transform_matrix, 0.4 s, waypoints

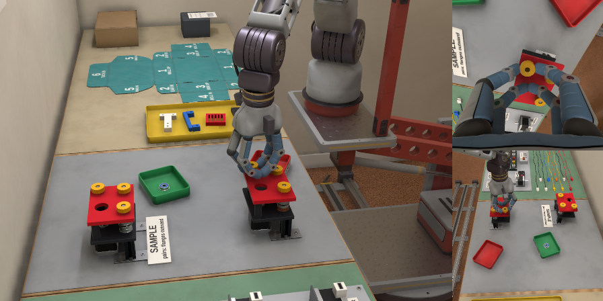R 632 473 924, 0 -1 -100, -96 -29 1, 19, tips 18 -17 147, 18 18 147, -18 6 143, -18 -5 143. Camera 839 1392 1502, -14 -86 -50, -99 16 0
matrix: 0.288 -0.958 -0.003 0.632 -0.957 -0.288 -0.012 0.473 0.011 0.007 -1.000 0.924; gripper: 0.019; thumb: 0.018 -0.017 0.147; index: 0.018 0.018 0.147; middle: -0.018 0.006 0.143; ring: -0.018 -0.005 0.143

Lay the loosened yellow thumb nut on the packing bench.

matrix: 0.032 -0.999 -0.005 0.656 -0.999 -0.032 -0.010 0.475 0.010 0.006 -1.000 0.943; gripper: 0.005; thumb: 0.018 -0.002 0.140; index: 0.018 -0.003 0.137; middle: -0.018 -0.004 0.138; ring: -0.018 0.005 0.137
